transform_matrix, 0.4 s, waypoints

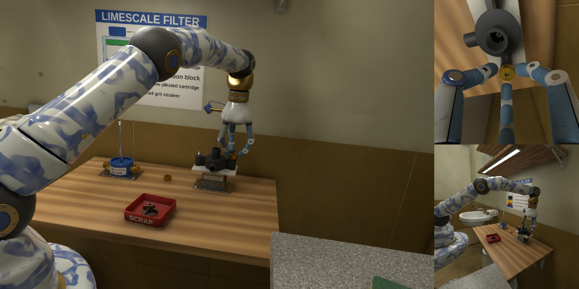R 513 -385 125, -1 0 -100, 57 -82 -1, 28, tips 0 -22 147, 19 11 147, -19 11 147. Base. Camera -298 -274 414, 95 -7 -32, -5 -100 7
matrix: 0.820 0.572 -0.011 0.513 0.572 -0.820 0.000 -0.385 -0.009 -0.007 -1.000 0.125; gripper: 0.028; thumb: 0.000 -0.022 0.147; index: 0.019 0.011 0.147; middle: -0.019 0.011 0.147
base: 0.000 0.000 0.000

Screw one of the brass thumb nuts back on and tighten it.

matrix: 0.033 0.999 -0.016 0.512 0.999 -0.033 0.002 -0.385 0.001 -0.016 -1.000 0.125
